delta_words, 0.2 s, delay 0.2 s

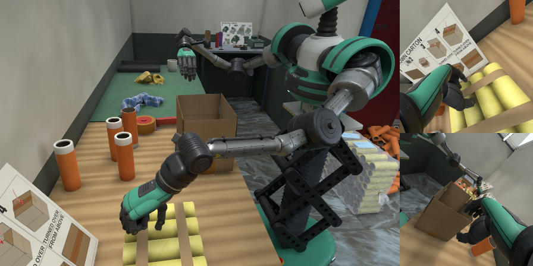R -26 325 1126, 7 93 -37, 16 -37 -91, 57, tips 15 11 125, 21 83 126, 4 83 125, -13 83 122, -27 85 109. L -107 461 425, 0 100 0, 98 0 18, 30, tips 15 -16 124, 15 -78 125, 6 -43 74, -10 -40 66, -22 -39 60. Base. Camera 599, 2 47 88, 100 -4 0

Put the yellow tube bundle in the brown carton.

R right 0 close 1t500500500i500500500r500500500l500500500 L left 1 down 9 near 1 tipaway 0 open 1t500500500i500500500m500500500r500500500l500500500 B500500500
